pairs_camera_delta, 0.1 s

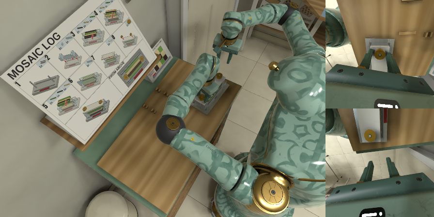R 282 -229 1057, 7 48 87, -89 -37 28, 37. L 173 -52 1005, 6 49 87, -64 -65 41, 39. Base. Camera 972, -7 -49 -87

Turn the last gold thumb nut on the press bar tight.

R: position x=+0 y=+0 z=+0 | L: position x=+0 y=+0 z=+0 rotation rx=-1.5 ry=-10.7 rz=-18.6 | base forward=+0 left=+0 turn_left=+0.0
